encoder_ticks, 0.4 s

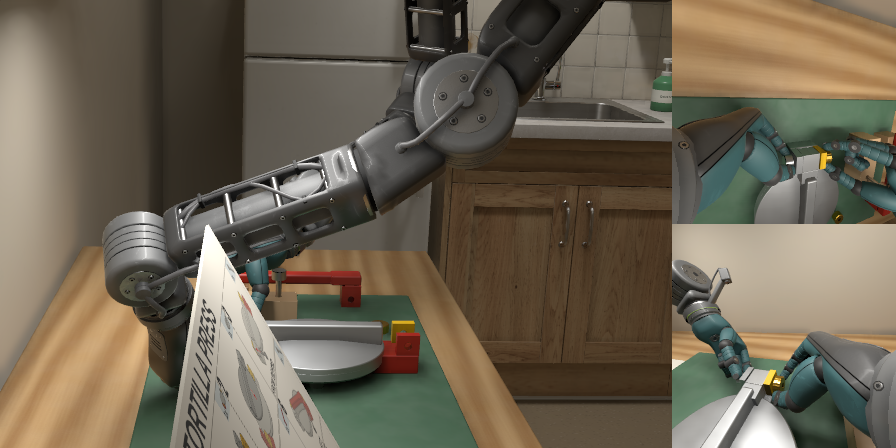R joints -19 15 -31 98 -31 -20 90, 389 -39 49, 27 61 -74, 95 -31 9, 10, tips 15 28 124, 15 63 125, 7 43 72, -10 40 64. L joints 33 3 -36 40 56 -87 31, 419 36 47, -85 -43 -31, -39 12 91, 6, tips 15 -32 124, 17 -60 126, 7 -44 70, -10 -41 61. Torso joints 679. Base. Camera 742 1114 496, -38 -89 -25, -92 38 4
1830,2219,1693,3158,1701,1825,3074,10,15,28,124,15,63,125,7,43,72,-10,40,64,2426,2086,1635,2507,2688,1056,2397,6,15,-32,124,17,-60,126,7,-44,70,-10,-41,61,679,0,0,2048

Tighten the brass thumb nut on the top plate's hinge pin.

2008,2370,1547,3182,2130,1633,3061,0,17,47,118,18,44,119,7,43,68,-10,40,60,2260,2194,1660,2829,2662,1207,2366,0,17,-51,118,19,-41,118,7,-44,66,-10,-42,57,679,0,0,2048
